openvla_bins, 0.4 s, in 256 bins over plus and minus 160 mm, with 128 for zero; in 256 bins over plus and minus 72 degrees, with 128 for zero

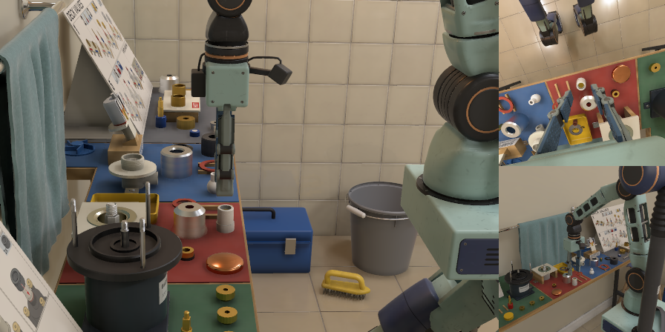R -39 15 1162, -3 94 35, 8 35 -93, 45. Base. Camera 521, 3 -93 -36

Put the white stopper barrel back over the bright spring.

128 140 134 128 128 128 84 128 128 128
